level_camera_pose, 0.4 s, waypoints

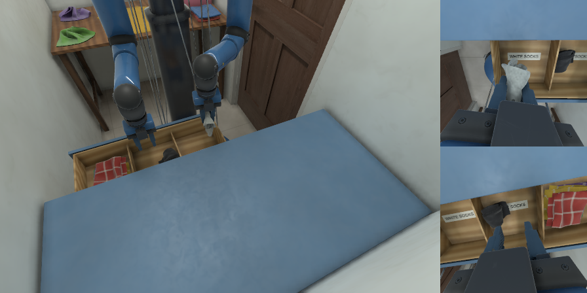R -258 638 493, 0 100 0, -91 0 -41, 40. L -34 604 599, 1 100 0, -97 1 -23, 26. Base. Camera 1444, 2 79 61, 100 -2 0
R436659373500600500409500459040 L491651400501600500403501477026 B500500500

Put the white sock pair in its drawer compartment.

L479666399500600500408500460026
